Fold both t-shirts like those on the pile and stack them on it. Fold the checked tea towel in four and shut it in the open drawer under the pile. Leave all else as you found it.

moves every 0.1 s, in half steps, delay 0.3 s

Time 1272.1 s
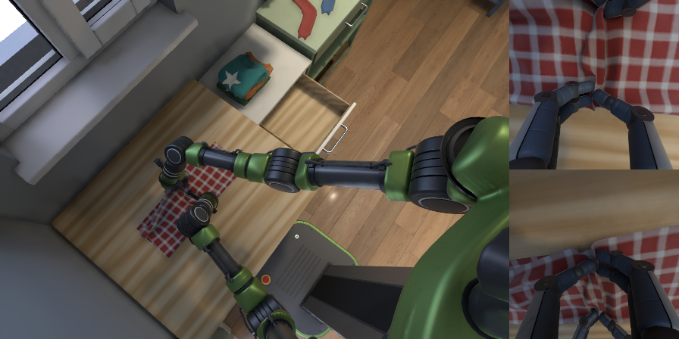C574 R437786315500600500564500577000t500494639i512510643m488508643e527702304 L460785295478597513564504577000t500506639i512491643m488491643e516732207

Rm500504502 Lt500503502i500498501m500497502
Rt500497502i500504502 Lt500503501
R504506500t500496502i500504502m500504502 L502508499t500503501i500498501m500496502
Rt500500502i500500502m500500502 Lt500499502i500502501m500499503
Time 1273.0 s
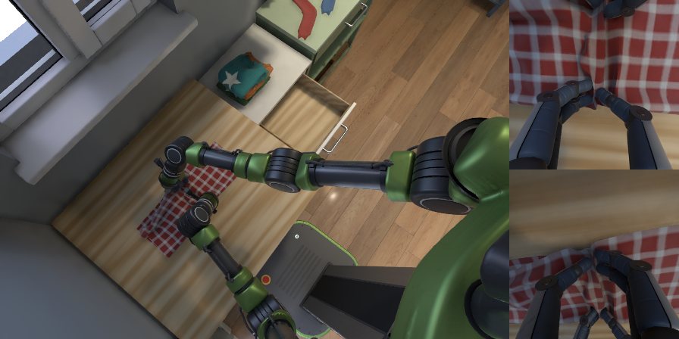C574 R437785315499600500564501577003t500489644i512510645m488509645e526701304 L460785295478596514564504577003t500511645i512489646m488491644e516732207

Rt500504500i500496500m500496500 L502508499t500495500i500506500m500497502
Rt500501500i500496500m500495500 L502508499t500500499i500507499
R504506500i500494500m500494500 L502506499t500498499m500499501
Rt500504498i500498499m500497499 Lt500490495i500510495m500505498
Rt500515493i500491495m500490495 Lt500480490i500516492m500513495
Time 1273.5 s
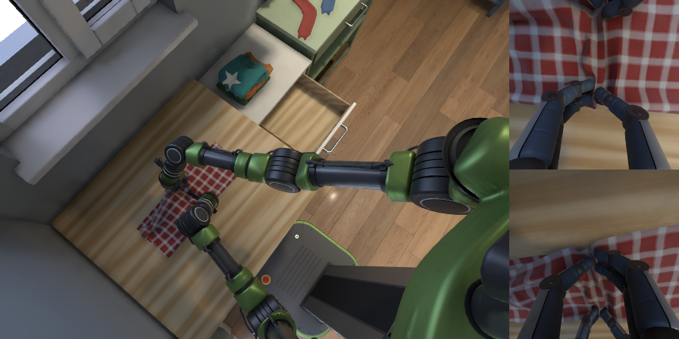C574 R437785315499600500564501577000t500491646i512509647m488507647e527702304 L460785295478597514564504577000t500509646i512492648m488492646e516732208

Rt500525487i500484491m500483491 Lt500472484i500522487m500519491
R503504498t500528483i500480489m500479488
Rt500527484i500480490m500479489 L503506498
hold
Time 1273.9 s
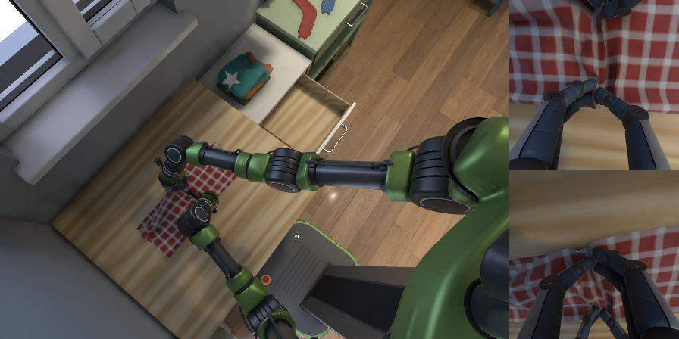C574 R437785315500600500564500577000t500491646i512507647m488506647e527702304 L460785295478597514563504577000t500508645i512494648m488492645e516732208

R502504499 Lt500475485i500522488
L503508498
hold
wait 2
L503506498
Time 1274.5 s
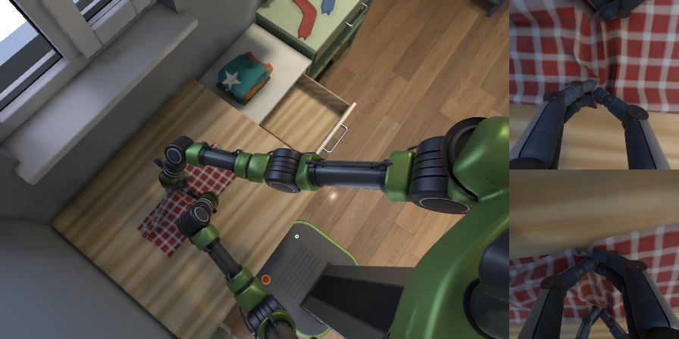C574 R437785315500600500564500577000t500493645i512506646m488505646e527702304 L460785295477596514563504577000t500507645i512494647m488493645e516732207

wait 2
R503498501 L503500498
R503490501 L503492498
R503480501 L503482498
R503470501 L503474498
R502466499 L505468497
R502464499 L503466498
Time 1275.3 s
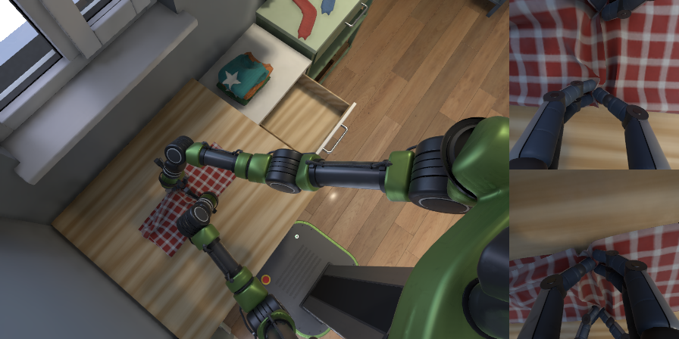C574 R437785315500600500564500577000t500493645i512506646m488505646e527703304 L460784295478597514563504577000t500507645i512494647m488493645e516732207

R500464500 L503466498
R501464502 L502466499
R501464502 L502466499
R501466502 L504468500
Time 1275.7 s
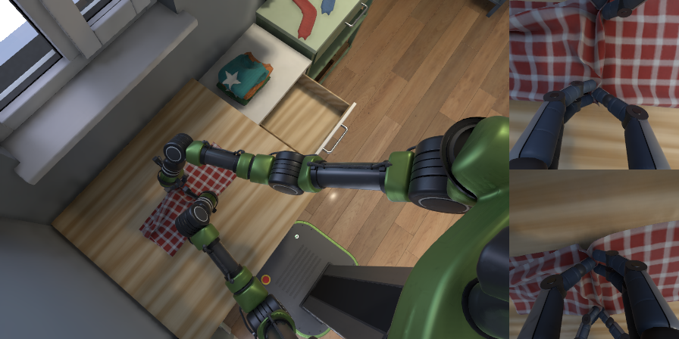C574 R437779315500600500564500577000t500494645i512506646m488505646e530705303 L460779295478597514564504577000t500507645i512494647m488493645e516732207

R500470500 L504472500
R500474500 L504476500
R500482500 L502484499
hold
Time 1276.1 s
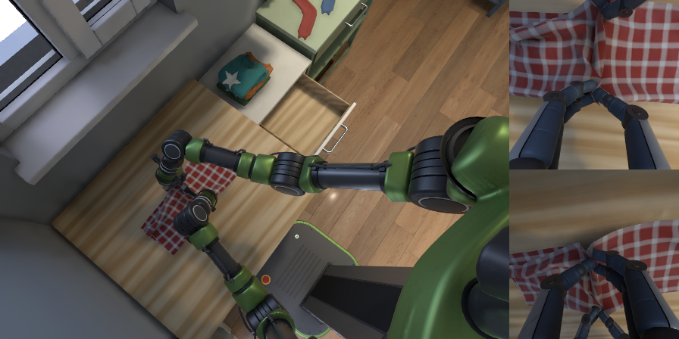C574 R437774315500600500564500577000t500494645i512506646m488505646e531706303 L460773295478597514563504577000t500507645i512494647m488493645e516732208

hold
hold
hold
R502486499 L503488498501500502500
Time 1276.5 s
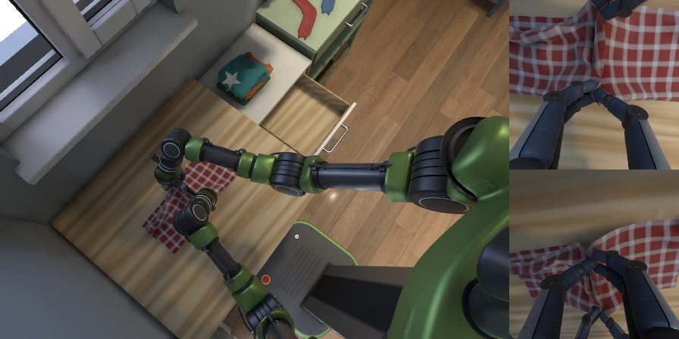C574 R437771315500600500564500577000t500494645i512506646m488505646e531707302 L460771295478597514563504577000t500507645i512494647m488493645e515732208

R503476501 L503478498
R502466499 L503470501
R503464501501500502500 L503466501503500501500
R500460500 L501462502504500502500
R500458500 L500460500
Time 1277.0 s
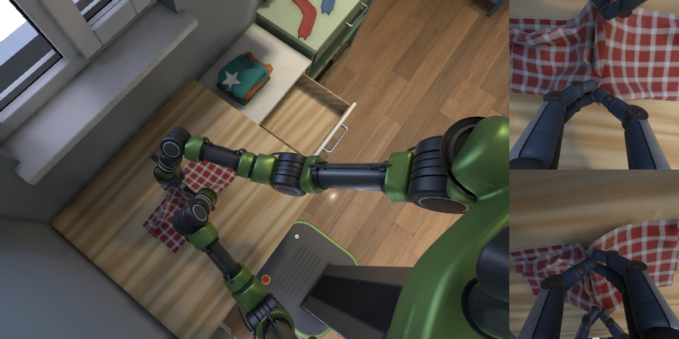C574 R437769315500600500564500577000t500494645i512506646m488505646e531707302 L460769295477596514563504577000t500507645i512494647m488493645e516732208

R502454499 L502456499502500503500
R502454499 L502454499
R503452501501500502500 L502452499502500503500
R503452501 L500452500
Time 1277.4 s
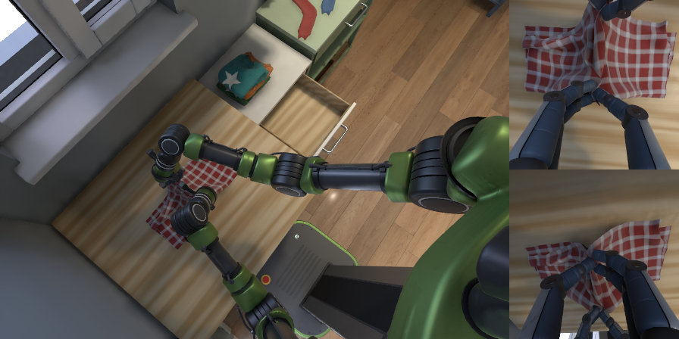C574 R437762315499600500564501577000t500494645i512506646m488505646e532707302 L460762295476596516563503577000t500507645i512494647m488493645e515732209

R503452501501500502500 L500452500502500503500
R502450499501500502500 L502450499502500503500
R502450499502500503500 L503452498503500505500
R503450498 L503450498503500505500
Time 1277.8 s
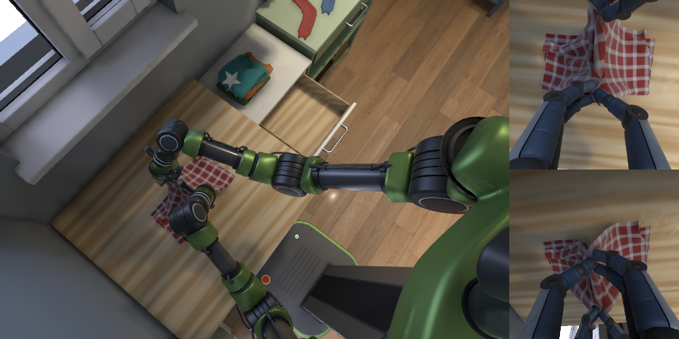C574 R437754315498600501564501577000t500494645i512506646m488505646e532707302 L459754295475595517563503577000t500507645i512495647m488493645e514731210

R503452498502500503500 L503452498503500505500
R502452499504500502500 L502450499505500504500
R502452499504500502500 L503452501505500504500
R502452499502500503500 L502454499503500505500
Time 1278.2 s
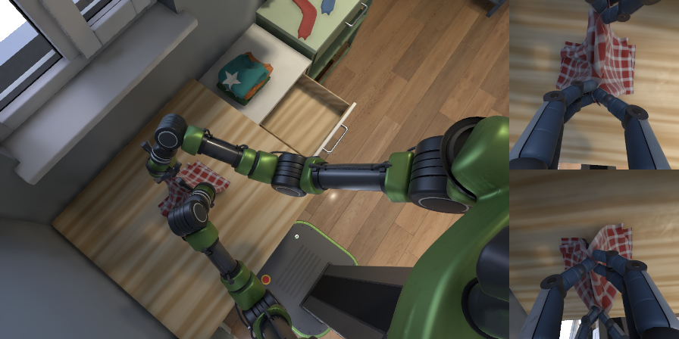C574 R437746315497600502564501577000t500494645i512506646m488505646e532707302 L459746295472594519563504577000t500506645i512495647m488493645e513731211

R502454499502500503500 L503456498503500505500
R502456499502500503500 L503456498503500505500
R502458499504500502500 L504458500503500505500
R502460499502500503500 L503460501503500505500
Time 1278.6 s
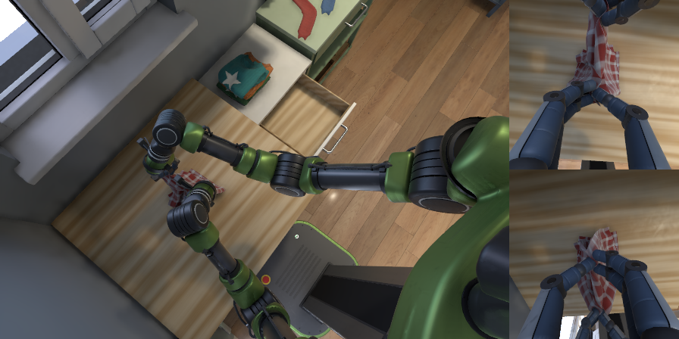C574 R437737315495600503564501577000t500494645i512506646m488505646e531707302 L459738295469593521563503578000t500506645i512495647m488493645e512731213

R503464501502500503500 L502462499
R503466501502500503500 L502464499504502502500
R503468501 L503468498504500502500
R503472498 L503472498502500503500
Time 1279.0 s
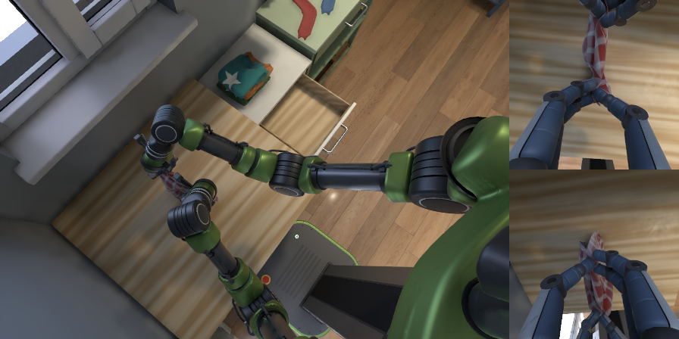C574 R437731315493600505564500577000t500494645i512506646m488505646e530706302 L459731295467592522563504578000t500506645i512495647m488493645e511730214

R503482498501500502500 L503482498
hold
hold
hold
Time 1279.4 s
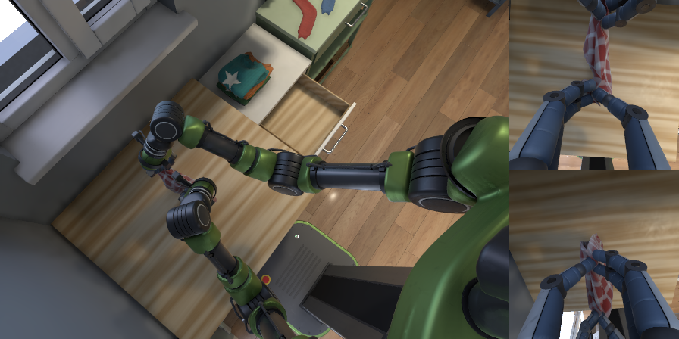C574 R437725315492600506564501577000t500494645i512506646m488505646e529705302 L459725295465591524563503578000t500506645i512495647m488493645e509730216

hold
hold
hold
L504496500
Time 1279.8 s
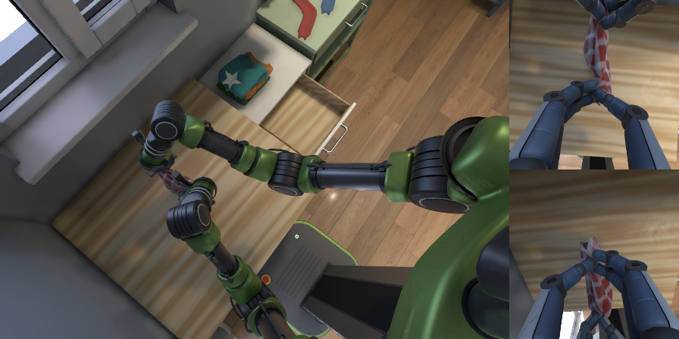C574 R437725315491599506564501577000t500494645i512506646m488505646e529705302 L459725295465591524563504578000t500506645i512495647m488493645e509729216

hold
hold
hold
hold
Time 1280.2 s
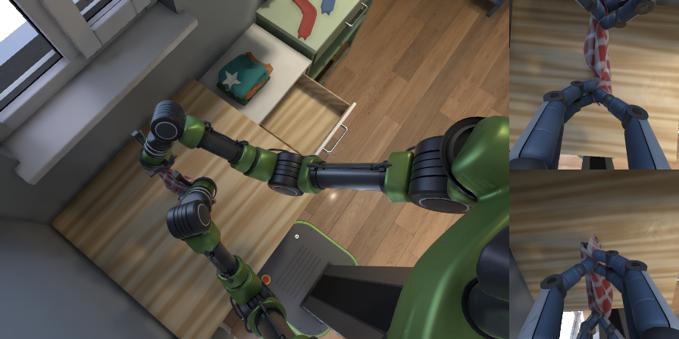C574 R437725315491599506564501577000t500494645i512506646m488505646e529705302 L460725295465591524563504578000t500506645i512495647m488493645e509729216

hold
hold
hold
hold
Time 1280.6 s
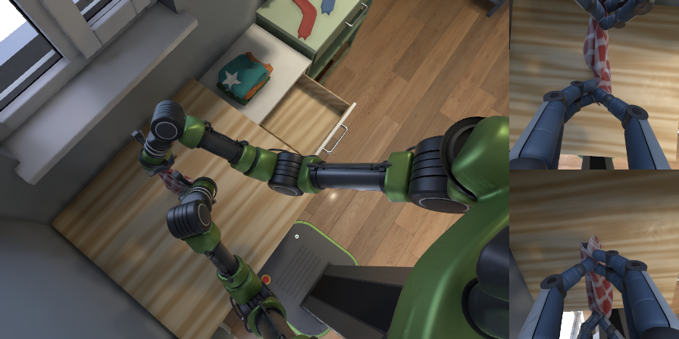C574 R437725315491599506564501577000t500494645i512506646m488505646e529705302 L460724295465591524563504578000t500506645i512495647m488493645e509729217

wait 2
B496499500
B484498500
B468496500
B455494499
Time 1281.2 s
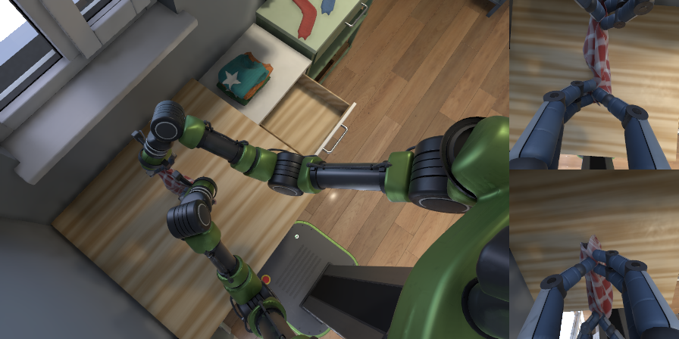C574 R437725315491599506564501577000t500494645i512506646m488505646e529705302 L460725295465591524563504578000t500506645i512495647m488493645e509729217

B450493499
B453493500
R498500504 B465495500
B483497500
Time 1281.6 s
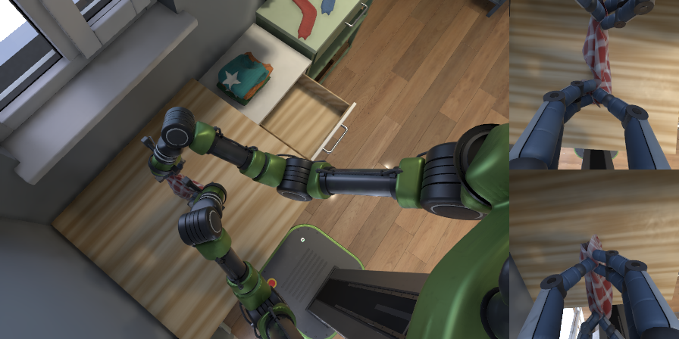C574 R447725309492599506564501577000t500494645i512506646m488505646e540705296 L469725290466591524563503578000t500506645i512495647m488493645e519729210

L486508508 B497497500
B503492500
B502483500
B500474500
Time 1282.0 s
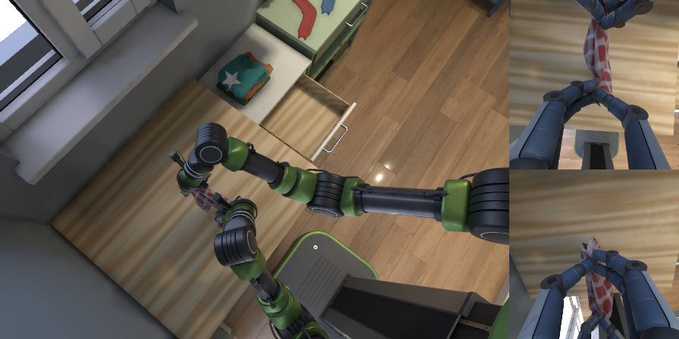C574 R463723300491599506564501577000t500494645i512506646m488505646e553705289 L485723281464590525563504577000t500506645i512495647m488493645e533729203

B499465500
B499458500
B499451500
B499446500
